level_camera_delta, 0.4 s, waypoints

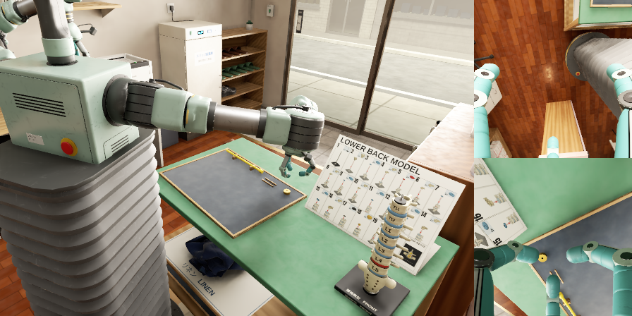R 215 616 983, -1 100 -1, -96 -1 28, 38, tips 0 -28 133, 24 14 133, -23 14 133. L -578 324 1207, 0 100 0, 94 0 -34, 142, tips 0 82 147, 71 -41 147, -71 -41 147. Base. Camera 778, 2 49 87, 100 -3 0

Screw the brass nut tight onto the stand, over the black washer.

R507617598501446499500t500500500i500500500m500500500 L499500500 B500500500
